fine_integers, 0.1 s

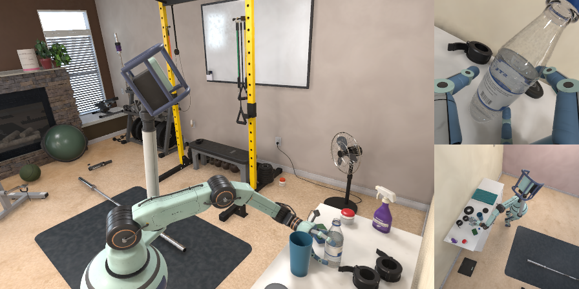R 629 431 83, 94 -29 -18, -29 -96 3, 105, tips 0 -61 146, 53 30 146, -53 30 146. Camera 709 -496 899, -49 79 -38, 86 51 -7
62920,43054,8257,22408,-3091,18631,10535,0,-6059,14644,5266,3022,14638,-5260,3033,14638

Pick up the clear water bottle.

62891,43048,8247,22413,-3079,18621,8670,0,-4459,14644,4166,2422,14638,-4160,2433,14638
